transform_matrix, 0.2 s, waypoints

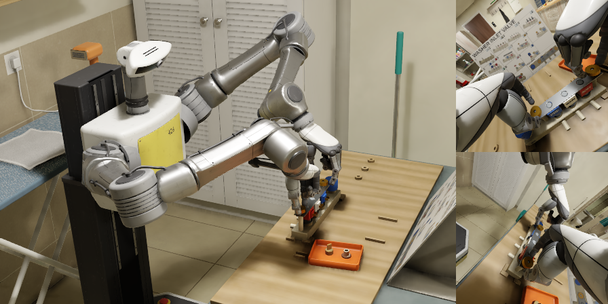R 598 -99 109, 1 3 -100, -2 100 3, 17, tips 15 27 134, 16 74 135, 7 47 80, -11 43 71. L 598 58 110, 3 -1 -100, -100 6 -4, 17, tips 15 -28 134, 17 -74 136, 7 -47 80, -11 -43 71. Base. Camera 1183 -1477 954, -45 79 -42, 88 47 -6
right matrix: -1.000 -0.016 0.013 0.598 -0.015 0.999 0.032 -0.099 -0.013 0.032 -0.999 0.109; gripper: 0.017; thumb: 0.015 0.027 0.134; index: 0.016 0.074 0.135; middle: 0.007 0.047 0.080; ring: -0.011 0.043 0.071
left matrix: -0.058 -0.998 0.035 0.598 -0.998 0.058 -0.012 0.058 0.010 -0.035 -0.999 0.110; gripper: 0.017; thumb: 0.015 -0.028 0.134; index: 0.017 -0.074 0.136; middle: 0.007 -0.047 0.080; ring: -0.011 -0.043 0.071
base: 0.000 0.000 0.000

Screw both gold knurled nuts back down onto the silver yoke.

right matrix: -0.867 -0.498 -0.022 0.596 -0.498 0.867 0.030 -0.098 0.004 0.037 -0.999 0.108; thumb: 0.015 0.027 0.135; index: 0.016 0.073 0.135; middle: 0.007 0.047 0.081
left matrix: 0.425 -0.904 0.033 0.598 -0.905 -0.425 0.015 0.057 0.001 -0.036 -0.999 0.109; gripper: 0.016; index: 0.016 -0.074 0.136; middle: 0.007 -0.048 0.080
